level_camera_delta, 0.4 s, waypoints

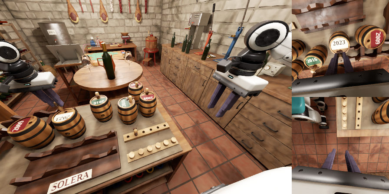R 286 291 278, 0 100 0, -16 0 99, 38. L -430 323 346, -6 98 20, -96 0 -28, 19. Base. Head -19 39. Camera 561, 0 63 78, 100 0 0

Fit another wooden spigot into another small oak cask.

R499501501500499500500 L496524514500500500481 B500500500
